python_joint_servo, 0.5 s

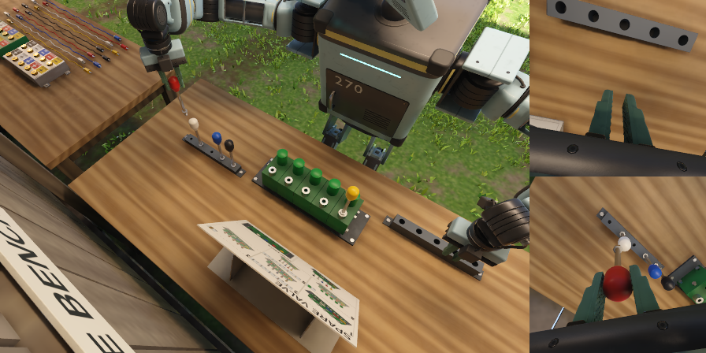R joints 109 74 -68 98 94 -112 -30, 426 -472 319, 0 1 -100, -82 57 1, 30. L joints 95 82 -79 120 88 -89 38, 374 408 171, 0 -1 -100, 1 100 -1, 14. Torso joints 473. Base. Camera 811 170 904, -41 -33 -85, -59 81 -3
right.servo_j([1.901, 1.291, -1.195, 1.705, 1.643, -1.963, -0.529])
right.gripper.move(0.030)
left.servo_j([1.655, 1.427, -1.379, 2.101, 1.534, -1.557, 0.665])
left.gripper.move(0.014)
torso.move(0.473)
base.move(0.000, 0.000, 0.000)

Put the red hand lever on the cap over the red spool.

right.servo_j([1.981, 1.087, -1.294, 1.810, 1.722, -1.906, -0.977])
right.gripper.move(0.000)
left.servo_j([1.663, 1.431, -1.372, 2.106, 1.539, -1.563, 0.666])
torso.move(0.471)
